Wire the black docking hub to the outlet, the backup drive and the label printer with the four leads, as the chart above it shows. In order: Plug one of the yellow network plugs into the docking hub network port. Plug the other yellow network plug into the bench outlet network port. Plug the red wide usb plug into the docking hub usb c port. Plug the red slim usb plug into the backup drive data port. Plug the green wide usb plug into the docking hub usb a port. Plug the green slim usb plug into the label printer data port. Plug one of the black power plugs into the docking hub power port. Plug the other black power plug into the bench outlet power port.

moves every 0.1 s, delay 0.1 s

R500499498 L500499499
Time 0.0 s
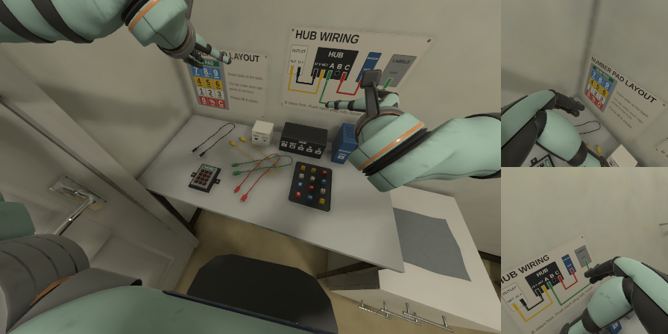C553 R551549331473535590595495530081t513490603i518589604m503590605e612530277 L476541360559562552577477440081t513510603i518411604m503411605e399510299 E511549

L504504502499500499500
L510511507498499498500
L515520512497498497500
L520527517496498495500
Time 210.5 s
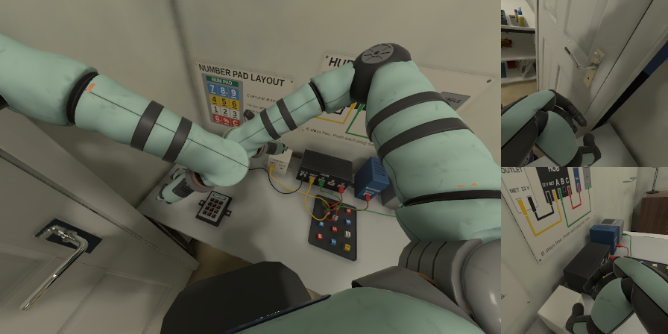C551 R520601358502564577597517483012t514522591i514557592m505536562e555531326 L451586309446554565554464576005t514473590i515448592m505464562e432514290 E485547

R492508506503484500500
R491509507503483500500
R489508507503482500500
R488508507504482501500
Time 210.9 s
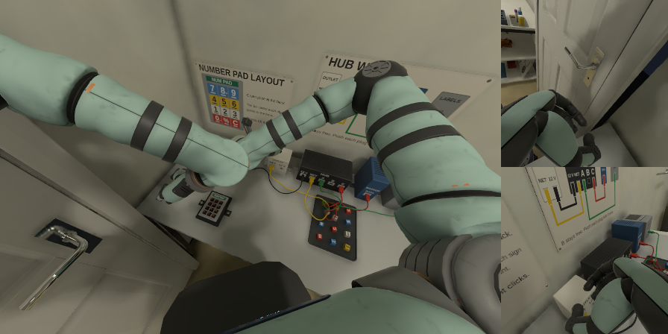C551 R515605361484561578598517508013t514521591i514557592m505536562e560539327 L451586309446554565554464576005t514473590i515448592m505464562e432514290 E485547

R486508506504482501500
R486508506503481501500
R485507507503481501500
R484507507503482501500
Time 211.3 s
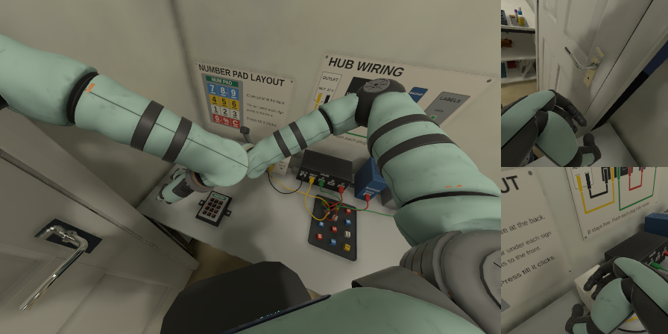C551 R508609365462557573592517535013t514521591i514557592m505536562e565545327 L451586309446554565554464576005t514473590i515448592m505464562e432514290 E485547

R484508506502482501500
R483508506502481500500
R482508505503481500500
R481509505503481501500
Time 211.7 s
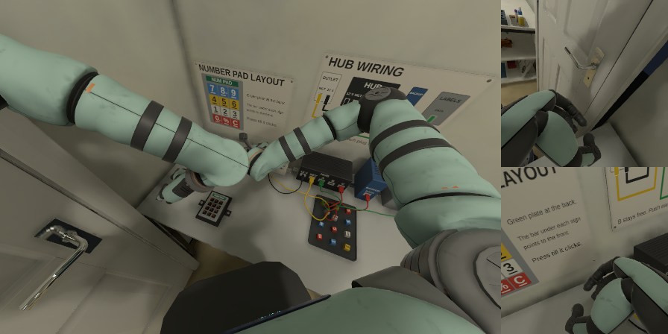C551 R500613368443554562579515559013t514521591i514557592m505536562e566548326 L451586309446554565554464576005t514473590i515448592m505464562e432514290 E485547

R481510505502481500500
R480509504502482500500
R480510503502482500500
R479512503502481499500
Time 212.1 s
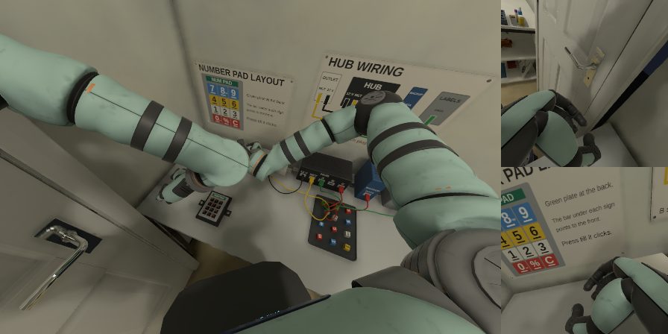C551 R491618370428552546560513579013t514521591i514557592m505536562e565550327 L451586309446554565554464576005t514473590i515448592m505464562e432514290 E485547

R478513502502481498500
R478513502502482498500
R478515501502482498500
R479516500502482498500
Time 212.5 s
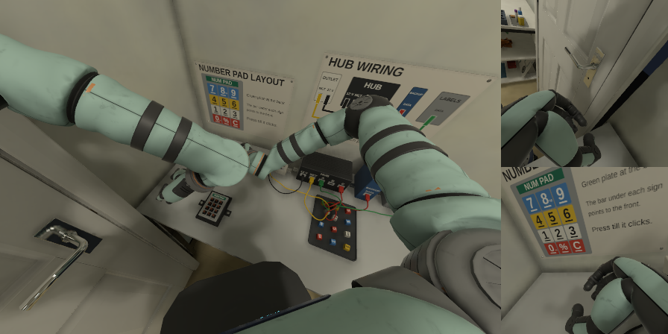C551 R481625371420553526536509593013t514521591i514557592m505536562e561553327 L451586309446554565554464576005t514473590i515448592m505464562e432514290 E485547

R478517499502482498500
R477518499502482498500
R477520498502482497500
R478520497503483497500
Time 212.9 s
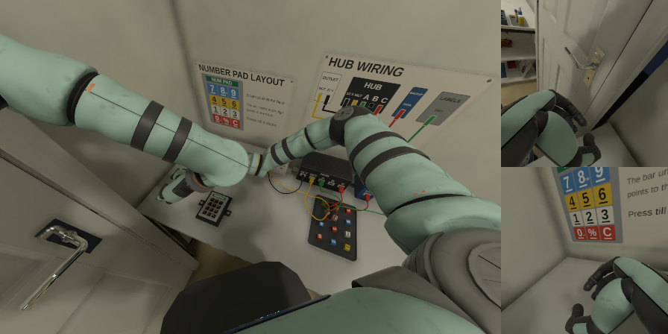C551 R471634370417556505510505599013t514521591i514557592m505536562e554560326 L451586309446554565554464576005t514473590i515448592m505464562e432514290 E485547

R481519496503485497500
R484517496502488498500
R488513497502491498500
R492509497502494498500
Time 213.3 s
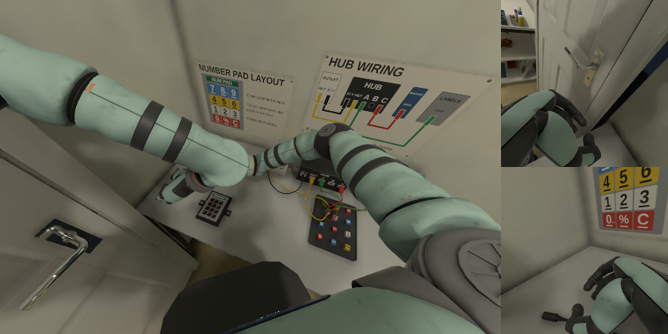C551 R463643368420559490488501599013t514521591i514557592m505536562e550570324 L451586309446554565554464576005t514473590i515448592m505464562e432514290 E485547

R496504498501497499500
R499500499500499500500
hold
hold
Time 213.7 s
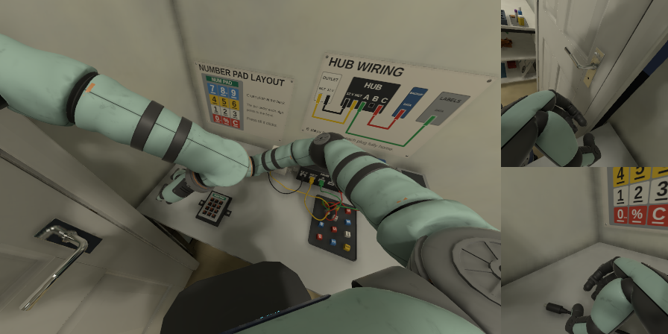C551 R462645368421560487484500599013t514521591i514557592m505536562e549573323 L451586309446554565554464576005t514473590i515448592m505464562e432514290 E485547

hold
hold
R499498498
R498498498
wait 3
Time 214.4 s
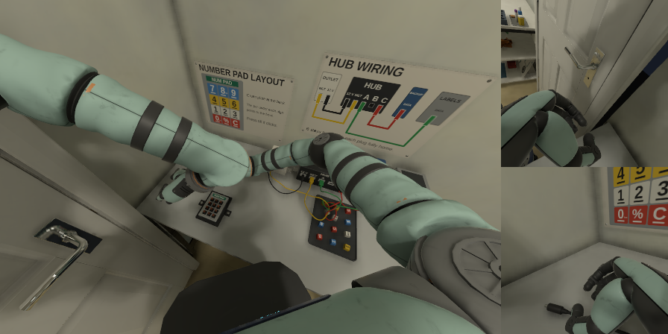C551 R461645368421560487484500599013t514521591i514557592m505536562e549573323 L451586309446554565554464576005t514473590i515448592m505464562e432514290 E485547

R493502497
R485507496
R480510495
R477512495
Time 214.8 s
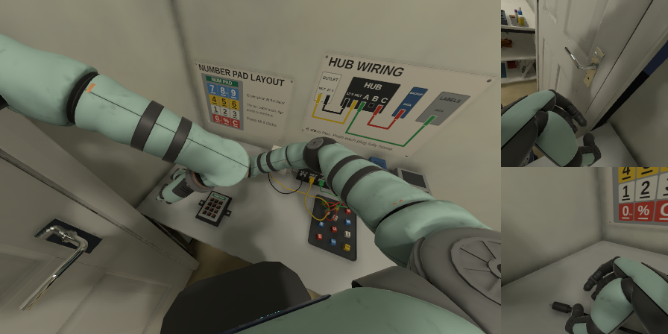C551 R456648367421560487484500599013t514521591i514557592m505536562e543577321 L451586309446554565554464576005t514473590i515448592m505464562e432514290 E485547

R479512496
R484513496
R491511497
R497509498
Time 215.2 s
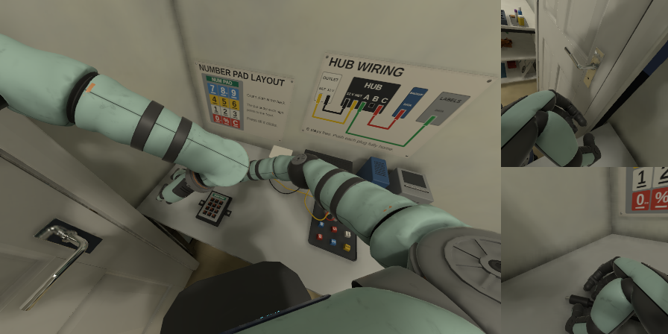C551 R449654366421560487484500599013t514521591i514557592m505536562e536586314 L451586309446554565554464576005t514473590i515448592m505464562e433514290 E485547

R500505498e498515490
hold
hold
hold
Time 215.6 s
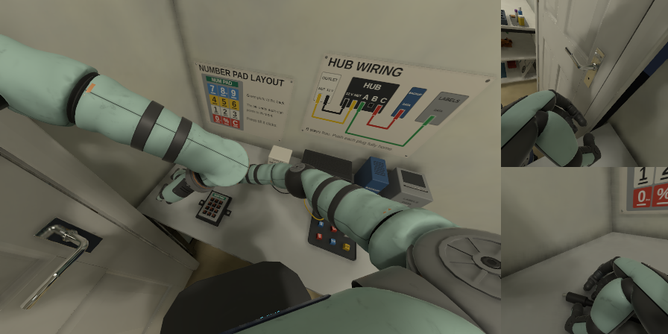C550 R448655367421560487484500599013t515522591i514557591m505536562e535589313 L451586310446554565554464576005t514473590i515448592m505464562e432514290 E485547

R501499498
Rt499499499m501501500
Ri499501500
hold
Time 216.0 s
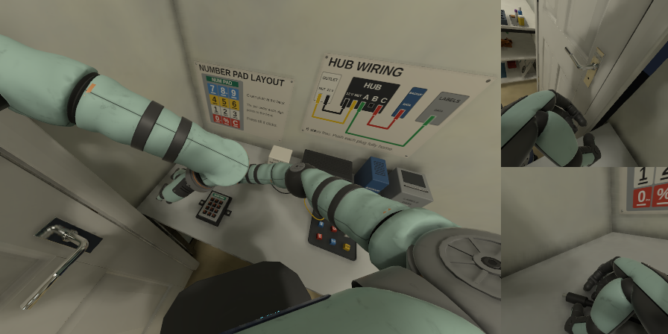C550 R448655367421561488484499599014t514521590i514557591m505536562e535589313 L451586310446554565554464576005t514473590i515448592m505464562e432514290 E485547

R501499497
Rt500500501m500501501
hold
hold
R501498497t500501500
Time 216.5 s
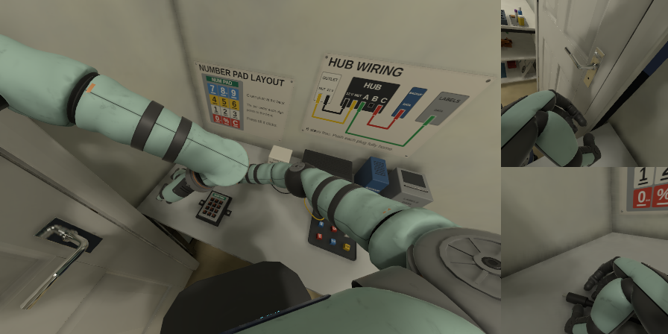C550 R448655367421561488484499599014t514521590i514558591m505537562e535589313 L451586310446554565554464576005t514473590i515448592m505464562e432514290 E485547

R501497497i500499500m500500502
hold
hold
hold
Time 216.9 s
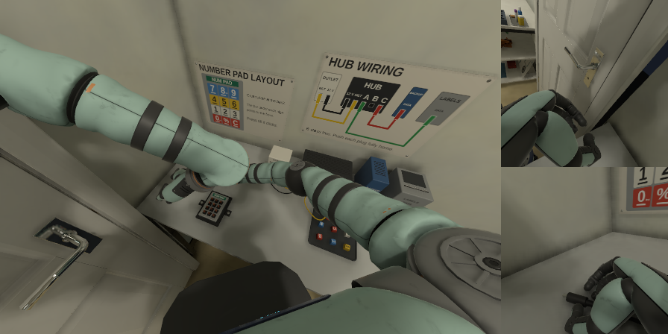C551 R448655366421560487484500599013t514521590i514557591m505536563e535588313 L451586309446554565554464576005t514473590i515448592m505464562e432514290 E485547

Rt500504500i500495500m500500499
hold
Rt500504500i500495500
Ri500495500
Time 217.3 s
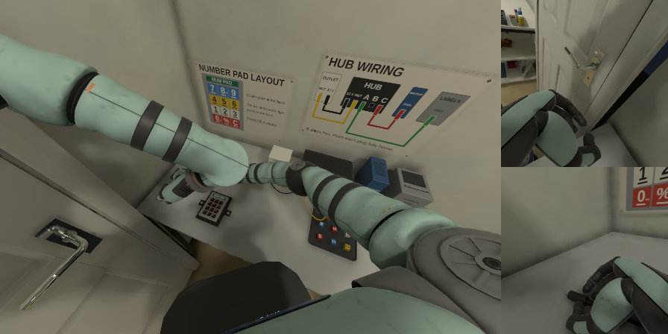C551 R449655366421560487484500599008t514525591i515553592m505537562e536588313 L451586309446554565554464576005t514473590i515448592m505464562e433514290 E485547

Rt500502500i501495500
Rt500502500i501495500
Rt500498500
Rt501503497i501496497m500500499
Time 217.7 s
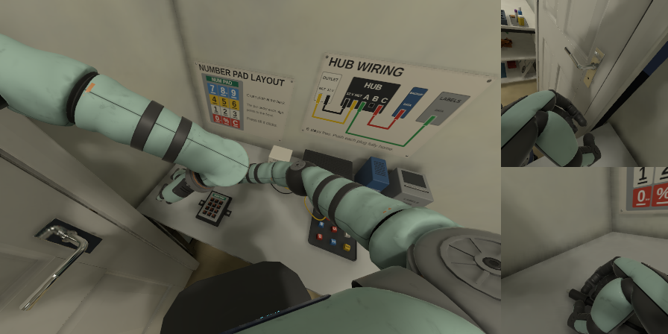C551 R449655366421560487484500599005t514525591i516549592m505536562e536588313 L451586309446554565554464576005t514473590i515448592m505464562e432514290 E485547

Rt501509495i501492494m500500497
Rt502514493i502489492
R500495498t501511495i502492495m500500497
R500492498t500509497i501493497
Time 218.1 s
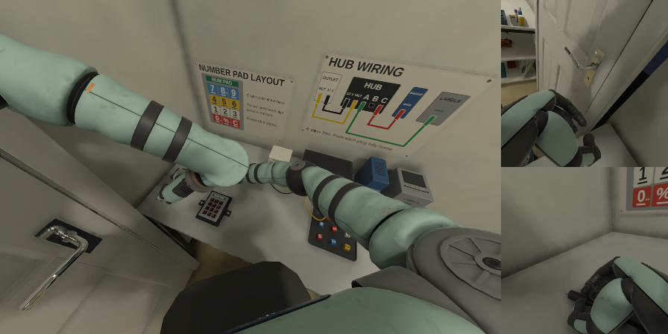C551 R449655366421560487484500599003t515527589i516547590m505537560e536587313 L451586309446554565554464576005t514473590i515448592m505464562e432514290 E485547

R500488498m500500497
R500486498t501509496i501491495
R500485498t501507497i502492496m500500497
R501485498t501506498i501493497
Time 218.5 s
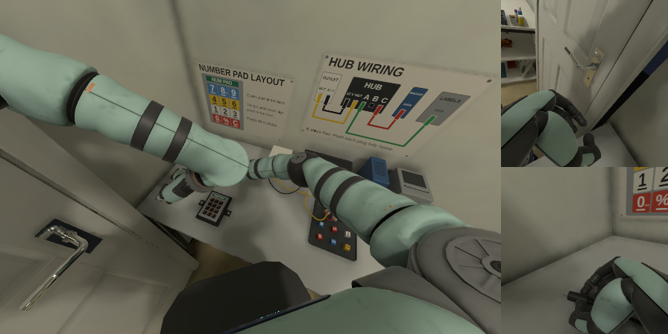C551 R448650366421560487484500599002t514528590i517547592m505537556e536581317 L451586309446554565554464576005t514473590i515448592m505464562e433514290 E485547

R501488498m500500498
R500493498m500500498
Rm500500498
hold
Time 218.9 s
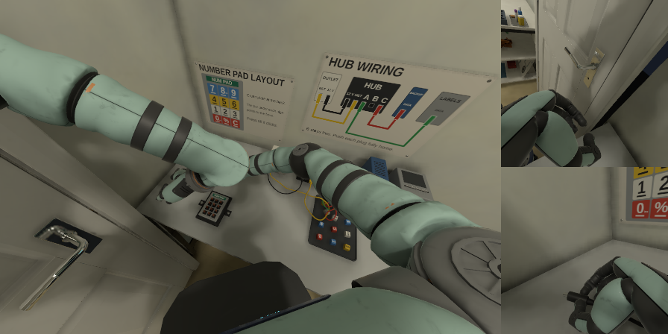C551 R449647366421560487484500599002t514528590i515547592m505537554e537578319 L451586309446554565554464576005t514473590i515448592m505464562e433514290 E485547

hold
R504492497500502500500
R508485496499506500500
R513480496499509499500t501507497m500501499
R517478496498512499500t501508496i502492495
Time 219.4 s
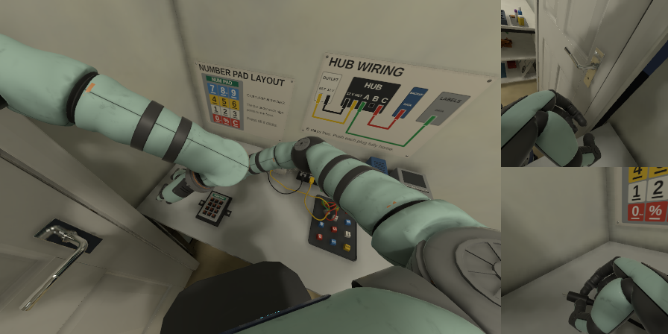C551 R451644365420560492490501600002t514528590i515547592m505537553e539568323 L451586309446554565554464576005t514473590i515448592m505464562e433514290 E485547

R521478495498515498500t501510496i502490494
R524480494498517498500t501511495i502489493
R524485494497518498500t501512494i501488492
R524490494497518499500t502513493i501487491
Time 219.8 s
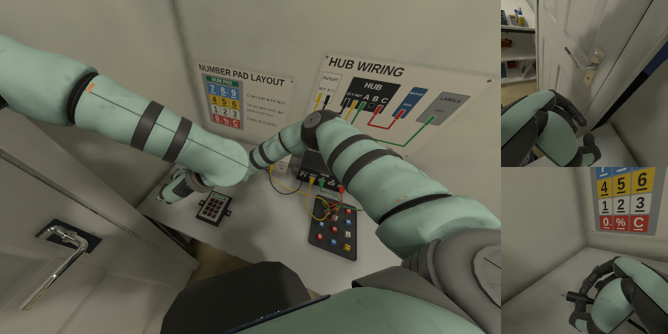C551 R461635364422562509514504599002t514528590i517547592m505538552e542555326 L451586309446554565554464576005t514473590i515448592m505464562e433514290 E485547

R524495494497518499500
R524497494497518499500
R524498494497518499500
R524498494497518500500
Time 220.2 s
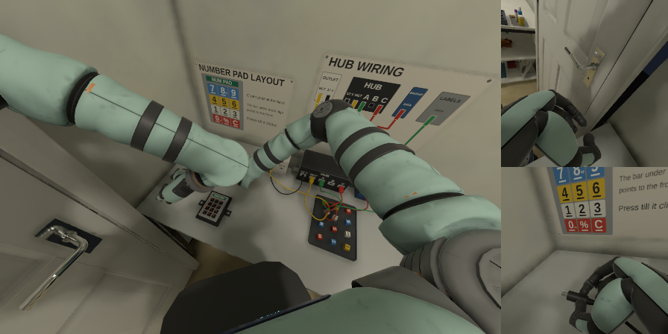C551 R472634363427563526540509591002t514528590i516547592m505538552e546553327 L451586309446554565554464576005t514473590i515448592m505464562e432514290 E485547

R523498494497518500500
R523499494497518500500e507506500
R524499495497519500500
R524499495497519501500
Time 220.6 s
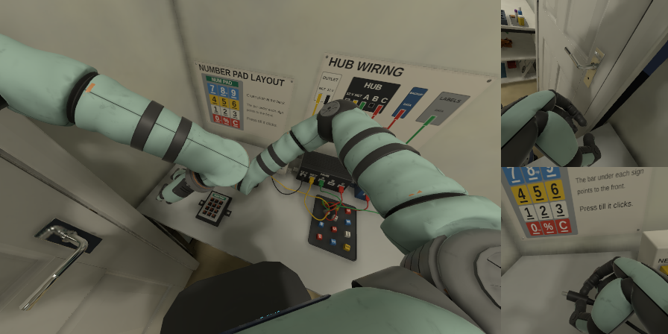C551 R483634361437565542563513576002t514528590i516547592m505538552e550555327 L451586309446554565554464576005t514473590i515448592m505464562e432514290 E485547

R523498494497518501500
R523498494497518501500
R523499495498519501500
R523499495498519501500
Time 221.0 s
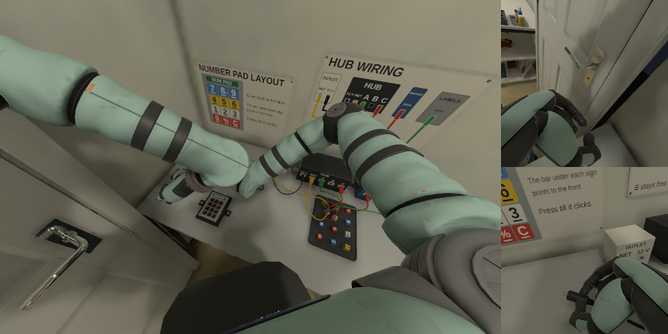C551 R494634359449567555582517555002t514528590i516547592m505538552e552556327 L451586309446554565554464576005t514473590i515448592m505464562e432514290 E485547

R523499495498518502500
R523498495498518502500
R524498495498519502500
R523499496498519502500
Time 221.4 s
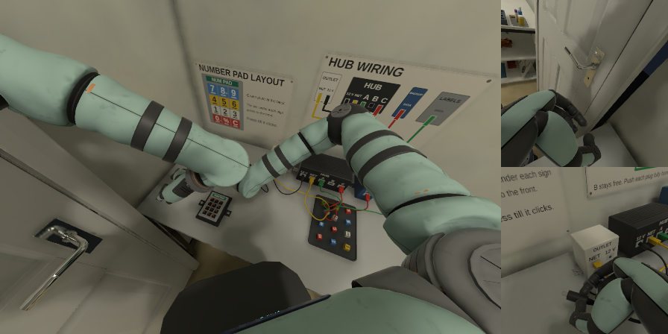C551 R506634358464567564593521530002t514528590i516546592m505538552e555556327 L451586309446554565554464576005t514473590i515448592m505464562e432514290 E485547

R523499496498519502500
R524498496498518502500
R524498496498518502500
R523500497499518502500
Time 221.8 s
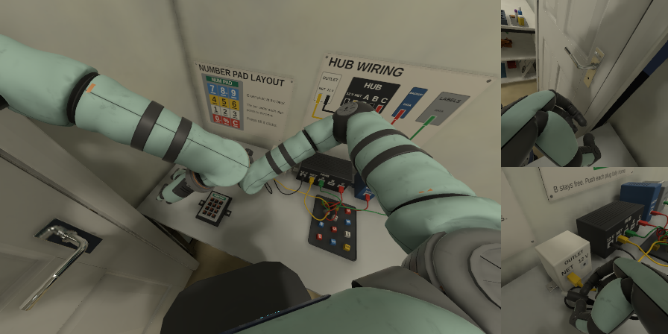C551 R517634356480569570597525503002t514528590i516547592m505538552e558554327 L451586309446554565554464576005t514473590i515448592m505464562e432514290 E485547

R523505498499518502500
R523511498499518503500t503512494i502489493
R520516499499516503500t503508497i501493496
R517518501500513502500t502506497i501494497
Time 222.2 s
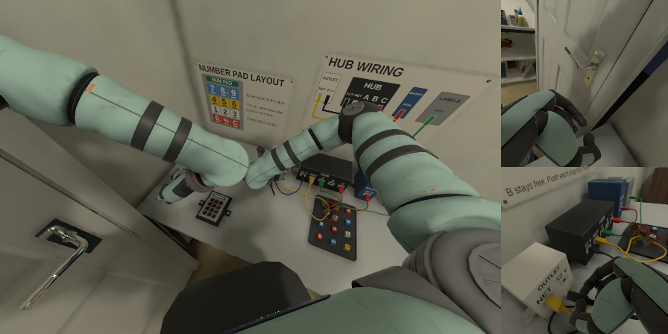C551 R528638356497569572593529476002t514528590i515547592m505538552e561557327 L451586309446554565554464576005t514473590i515448592m505464562e432514290 E485547

R513516501500510501500
R509512500500507501500
R504506499
hold
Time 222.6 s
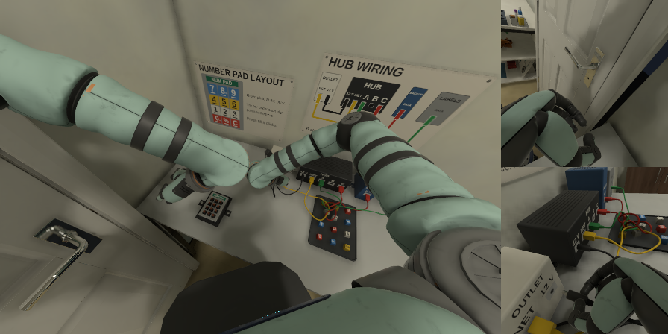C551 R533645356505569572588531464002t515528590i515547592m505538552e562561326 L451586309446554565554464576005t514473590i515448592m505464562e432514290 E485547

hold
R500498499
hold
R500499502
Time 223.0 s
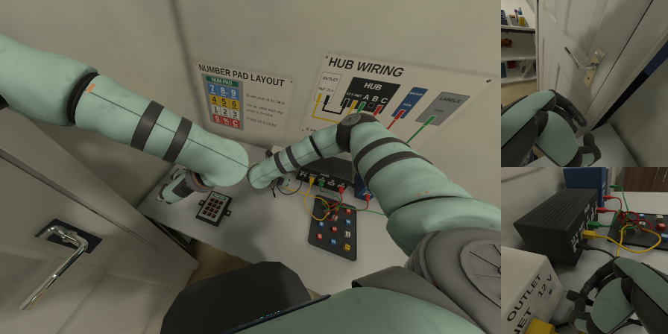C551 R533645357505569572588531464002t515528590i515547592m505538552e562561326 L451586309446554565554464576005t514473590i515448592m505464562e432514290 E485547

R501500506500499500500
R501501506500498500500
R501500505500498500500
R500499503
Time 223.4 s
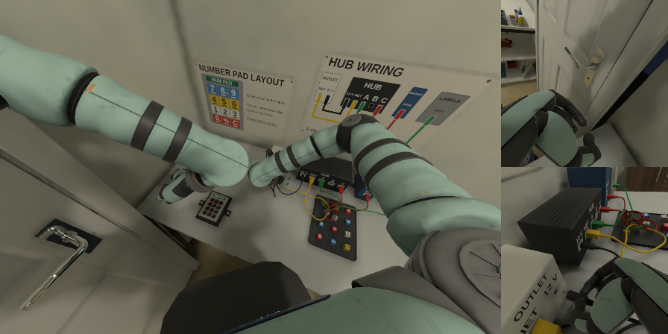C551 R534646359504570572589531465002t515528590i515547592m505538552e563562326 L451586309446554565554464576005t514473590i515448592m505464562e432514290 E485547

hold
hold
R500498500
R500497501
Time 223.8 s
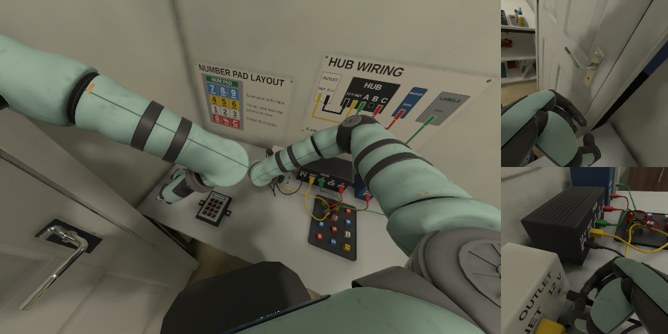C551 R534646360503570572589531466002t515528590i515547592m505538552e563562326 L451586309446554565554464576005t514473590i515448592m505464562e432514290 E485547

R501498502
R501498502
R501498502
R501498502
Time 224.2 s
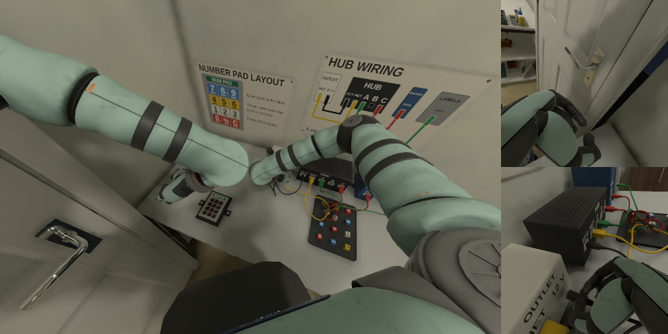C551 R534646361503570572589531466002t515527590i515547592m505538552e563562326 L451586309446554565554464576005t514473590i515448592m505464562e432514290 E485547

Rt500507497i501493495
Rt500508497i502492495
Rt500510496i502490494
Rt501511495i502489493
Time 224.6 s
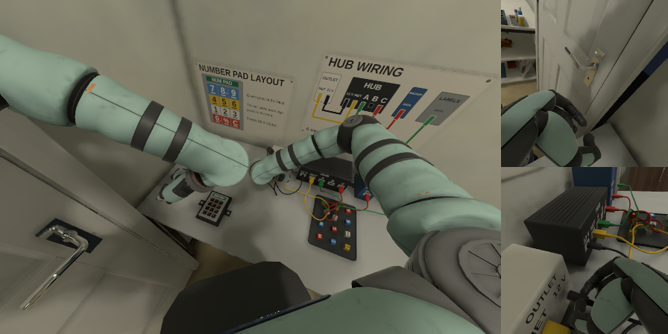C551 R534646361503570572589531466002t514528590i517547592m505538552e563562326 L451586309446554565554464576005t514473590i515448592m505464562e432514290 E485547

Rt501512494i501488492
Rt502513493i501487491
Rt502514492i501486490
R500498501t504522486i504479483m500500501
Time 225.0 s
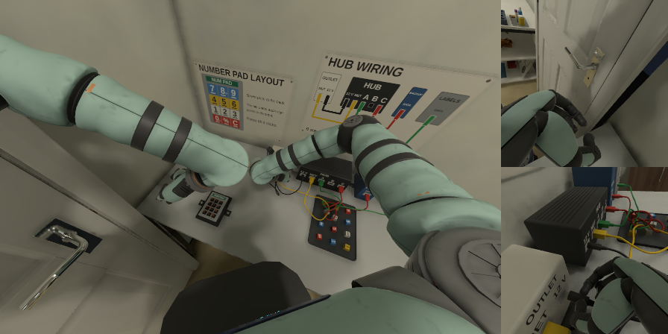C551 R534646362503570572589531466002t513528590i515547592m505538552e563562326 L451586309446554565554464576005t514473590i515448592m505464562e432514290 E485547

R500498501499502500500t505524484i506478481
R500497502499503500500t505526481i506476477
R501497503499503500500t506526480
R501498502500502500500i507475476
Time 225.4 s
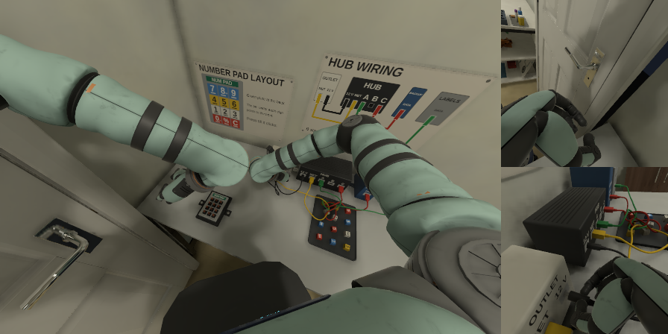C550 R535646362506571570587531462002t513529590i515547592m505538553e563562326 L451586309446554565554464576005t514473590i515448592m505464562e432514290 E485547

hold
Rm500500499
hold
hold
R501498503499502500500
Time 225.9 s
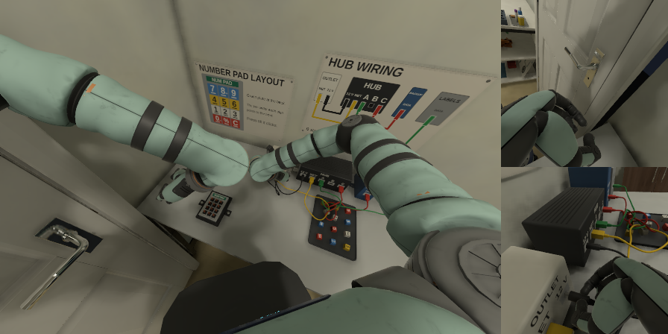C550 R535645362506571571587531462001t513529590i515548593m505538552e563562326 L451586309446554565554464576005t514473590i515448592m505464562e432514290 E485547

R501498505499505501500
R502499506499506501500
R503499506498507501500
R503498507498507501500
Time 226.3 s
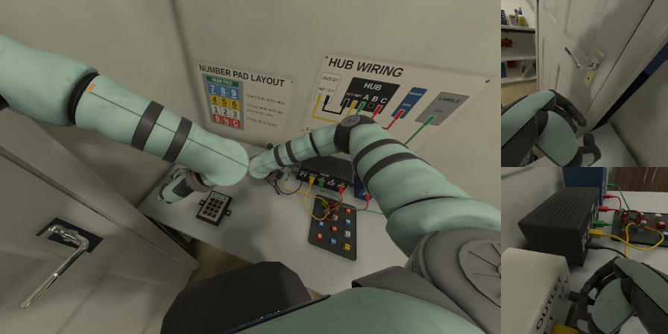C550 R535645363511573568583531454001t512529590i515548593m505538552e562562327 L451586310446554565554463576005t514473590i515448592m505464562e433514291 E485547

R504499508498507500500
R504499507499505500500
R504500504
hold
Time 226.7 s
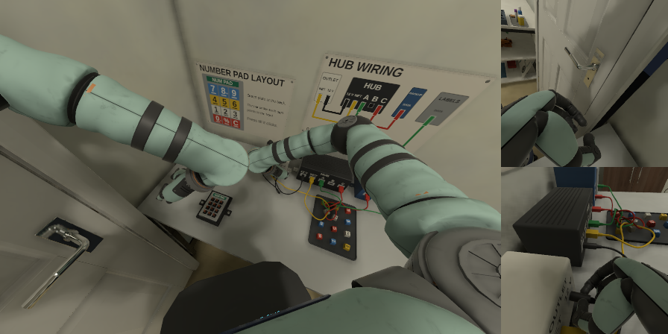C550 R535645364515574566580530447001t512530589i515548593m505538552e560563326 L451586310446554565554464576005t514473590i515448592m505464562e433514290 E485547

hold
R501499499
hold
hold
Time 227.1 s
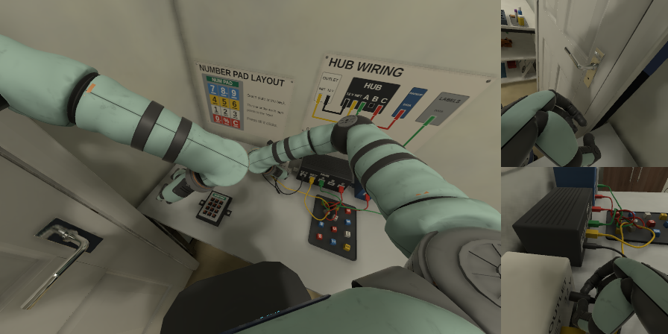C551 R535645364515574566580530448001t512530589i515548593m505538552e560562326 L451586309446554565554464576005t514473590i515448592m505464562e433514290 E485547

hold
hold
R500498499
hold
hold
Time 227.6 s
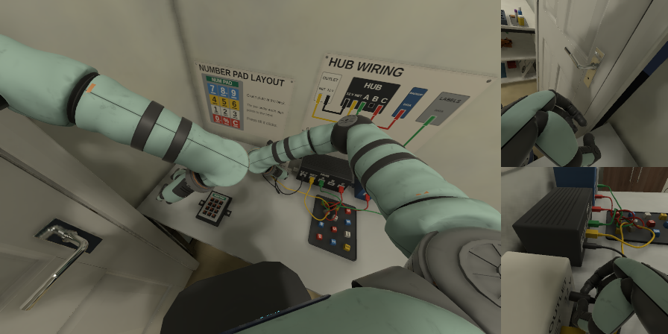C551 R535645364515574566580530447001t512530589i515548593m505538552e560562326 L451586309446554565554464576005t514473590i515448592m505464562e432514290 E485547

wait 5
Rt505519488i505480484
R501499500t501506497i501493496
R502500501t500499500i500501500
R502500501t500498500
Rt501498500i500502500
